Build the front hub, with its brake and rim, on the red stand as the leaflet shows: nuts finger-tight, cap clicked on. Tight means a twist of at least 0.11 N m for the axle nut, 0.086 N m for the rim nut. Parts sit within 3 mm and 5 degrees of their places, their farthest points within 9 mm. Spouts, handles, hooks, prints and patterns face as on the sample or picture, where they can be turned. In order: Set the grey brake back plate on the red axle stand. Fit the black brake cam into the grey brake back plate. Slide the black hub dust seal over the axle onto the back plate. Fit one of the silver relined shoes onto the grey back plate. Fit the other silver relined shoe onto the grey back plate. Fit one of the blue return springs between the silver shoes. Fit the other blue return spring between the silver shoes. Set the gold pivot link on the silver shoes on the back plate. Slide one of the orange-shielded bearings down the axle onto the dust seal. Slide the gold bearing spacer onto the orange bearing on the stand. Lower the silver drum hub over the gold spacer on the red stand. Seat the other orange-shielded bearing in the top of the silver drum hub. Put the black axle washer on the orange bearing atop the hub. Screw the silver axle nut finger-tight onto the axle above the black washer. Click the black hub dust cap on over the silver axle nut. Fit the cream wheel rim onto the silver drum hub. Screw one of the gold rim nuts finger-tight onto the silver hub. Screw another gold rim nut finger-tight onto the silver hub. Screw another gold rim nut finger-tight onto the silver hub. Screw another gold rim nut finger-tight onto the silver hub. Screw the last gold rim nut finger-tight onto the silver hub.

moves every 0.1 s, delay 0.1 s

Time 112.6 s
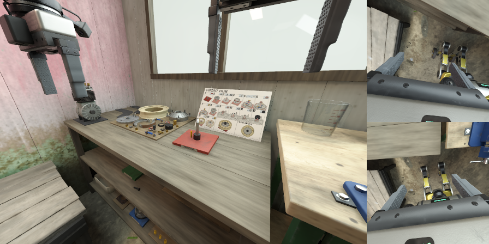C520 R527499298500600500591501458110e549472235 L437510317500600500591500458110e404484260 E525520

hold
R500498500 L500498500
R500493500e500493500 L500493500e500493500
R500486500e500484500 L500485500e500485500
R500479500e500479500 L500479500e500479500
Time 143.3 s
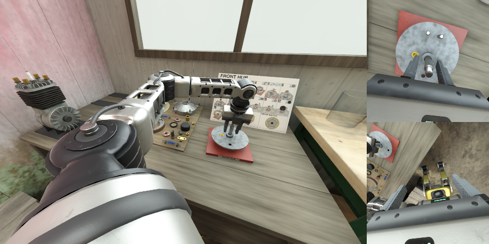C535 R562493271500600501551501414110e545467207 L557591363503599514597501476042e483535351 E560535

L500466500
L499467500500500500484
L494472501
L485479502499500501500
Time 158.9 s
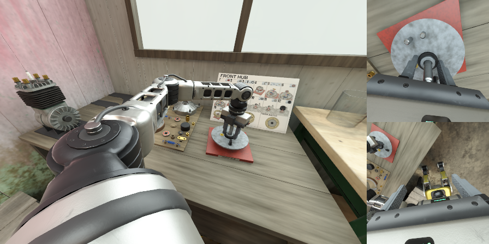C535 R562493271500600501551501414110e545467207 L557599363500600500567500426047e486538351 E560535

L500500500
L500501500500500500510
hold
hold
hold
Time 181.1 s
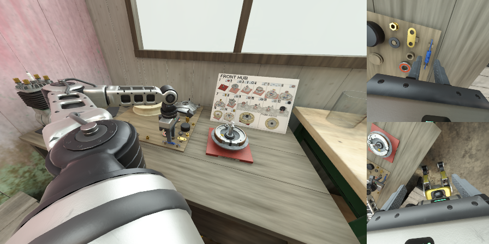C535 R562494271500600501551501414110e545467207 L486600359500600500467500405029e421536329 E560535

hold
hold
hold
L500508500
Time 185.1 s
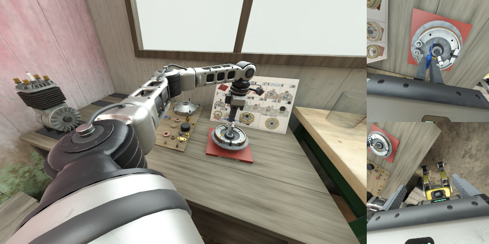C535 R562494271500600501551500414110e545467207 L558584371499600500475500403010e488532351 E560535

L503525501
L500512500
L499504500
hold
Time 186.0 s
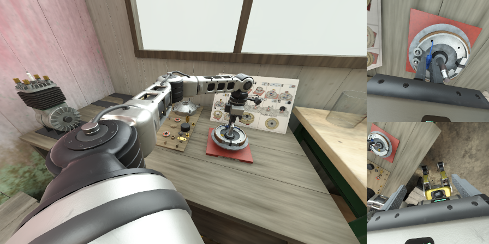C535 R562494271500600501551501414110e545467207 L559592371500600500475500403010e490536350 E560535

L500504500
L500506500
L500507500
L500506500
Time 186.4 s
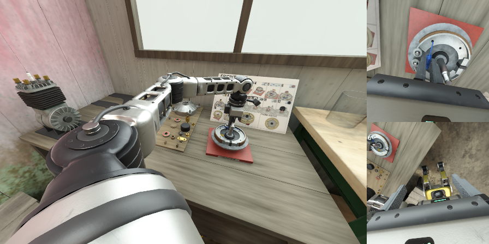C535 R562494271500600501551501414110e545467207 L559594371500600499475499403010e490537350 E560535

hold
hold
hold
L500501500
L500500500500501500510
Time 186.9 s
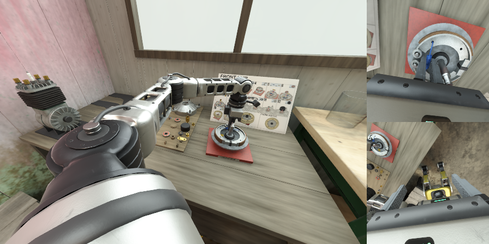C535 R562494271500600501551501414110e545467207 L559595371500600500475500403010e490537350 E560535

L500500500500501500504e499497500
L500499501e500494501
L500494501e500494501
L500490500e500496501
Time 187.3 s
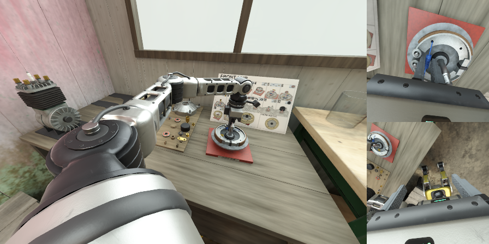C535 R562494271500600501551501414110e545467207 L559595371500600499475499403014e490536350 E560534

L500491500e500498500
hold
L500500500
hold
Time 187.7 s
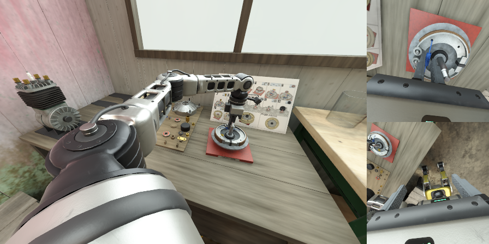C535 R562493271500600501551501414110e545467207 L559592371500600500475499403014e490535350 E560535

L500500500500500500486
hold
hold
hold
L500503500
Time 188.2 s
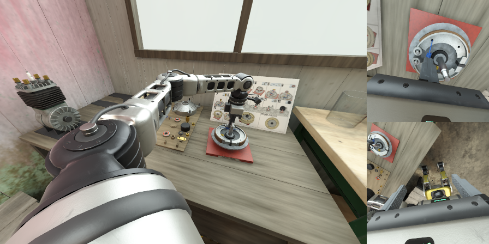C535 R562493271500600501551501414110e545467207 L559592371500600500475499403000e490535350 E560535

L500508500
L500512500
L500514501
L500517501
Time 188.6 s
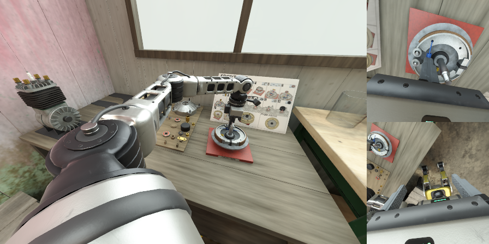C535 R562493271500600501551501414110e545467207 L559594372500600500475500403000e490536351 E560535

L500522501
L500524501
L499523500
L499519500
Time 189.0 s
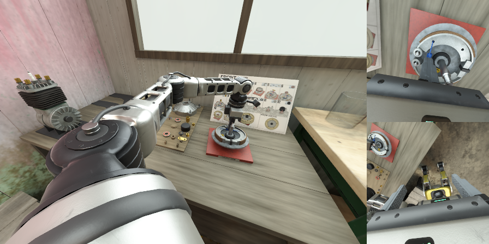C534 R562493271500600501551501414110e546467208 L560595373501600501475501403000e491537351 E560535

L499513500
L499507499
L499502499
L499497498
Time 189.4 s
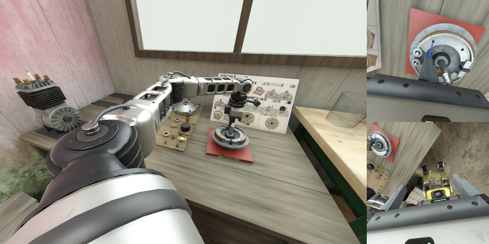C535 R562493271500600501551501414110e545467207 L559595372500600500474500403000e491536350 E560535

L499491499
L500489500
hold
L500498500
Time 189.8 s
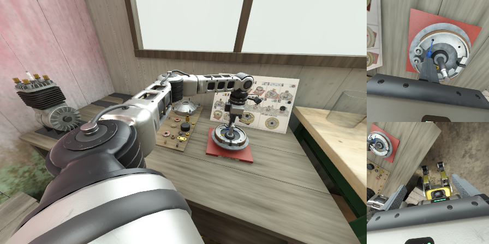C535 R562493271500600501551501414110e545467207 L559591371500600500475500403000e490535350 E560535

hold
hold
L504501499500501500500
L508501497501502500500
L507500497501502500500
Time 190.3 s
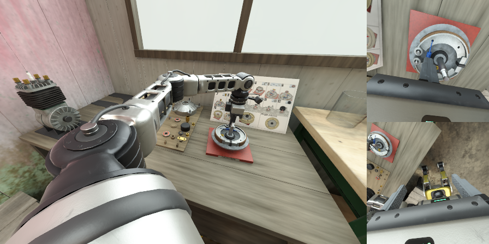C535 R562493271500600501551500414110e545467207 L560591371500600500474500404000e491535350 E560535

L503500499
hold
hold
L499505500
L499510501499500500500
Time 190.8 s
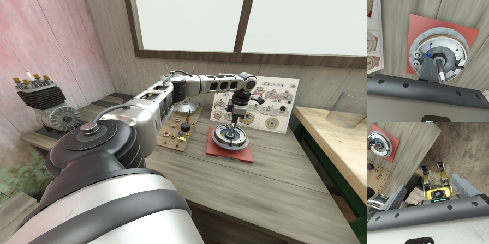C535 R562493271500600501551501414110e545467207 L561591371500600500472500404000e492535350 E560535

L500512501
L501512501
L500513500
L500517500
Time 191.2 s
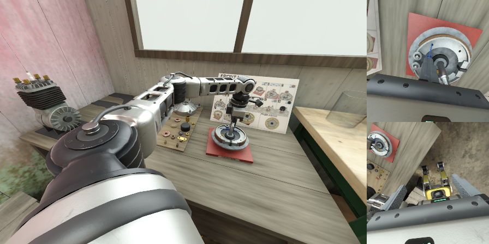C535 R562493271500600501551501414110e545467207 L561594371500600500473500404000e493537350 E560535

L500522499
L500526499e501507499
Re500500500 L500527499e501506500
L499525500
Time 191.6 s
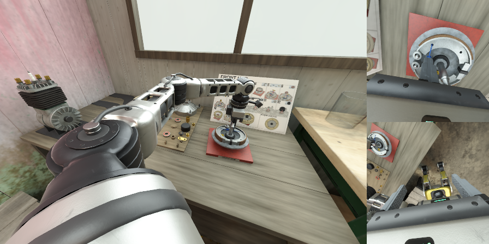C534 R562494271500600501551501414110e546467208 L562596372501600501473501404000e493538351 E560535

L500519499
L500512499
L500507499
L500501498
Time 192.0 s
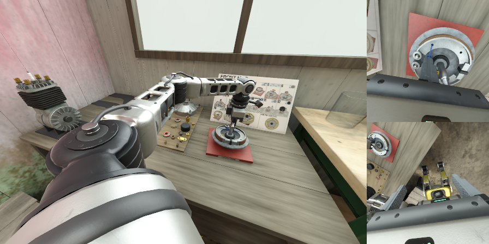C535 R562494271500600501551501414110e545467207 L562595372500600500473500404000e493536350 E560535

L500494498
L500489499
L500491500
L500495500
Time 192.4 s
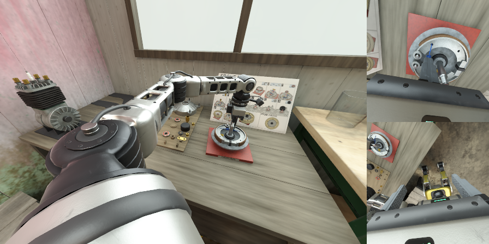C535 R562493271500600501551501414110e545467207 L561593371499600500472499404000e492536350 E560535

L500499500
hold
L500498500
L500487500
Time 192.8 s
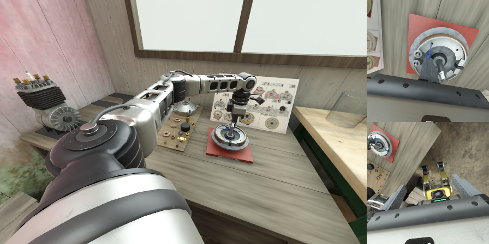C535 R562494271500600500551501414110e545467207 L561591371500600500472500404000e492535350 E560535

L500475500
L500469500
L499469501500500500529
L491477506
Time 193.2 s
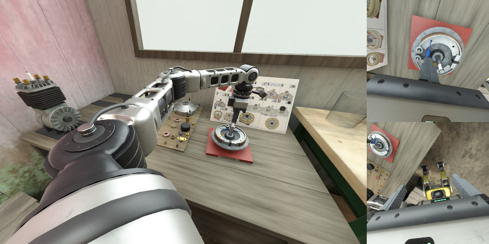C535 R562494271500600501551501414110e545467207 L561583371500600500472500404000e492532350 E560535

L479486512e483492503
L465495519
L455501524500501500500
L451505527
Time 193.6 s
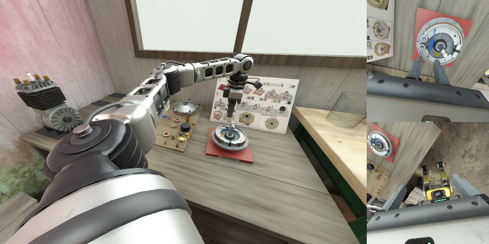C535 R562494271500600500551501414110e545467207 L553576375500600500472500404029e486530351 E560535

L450506528500501500500
L451508527
L451510527500501501500
L451511527
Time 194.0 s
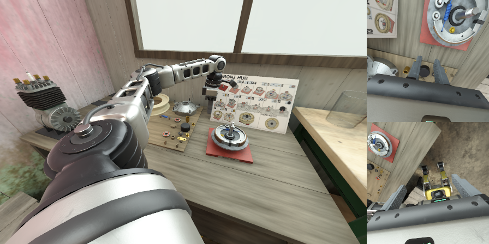C535 R562494271500600501551501414110e545467207 L532578387500600500471500404029e469532352 E560535

L452512527500501500500
L452514527
L452515527501501500500
L452516526
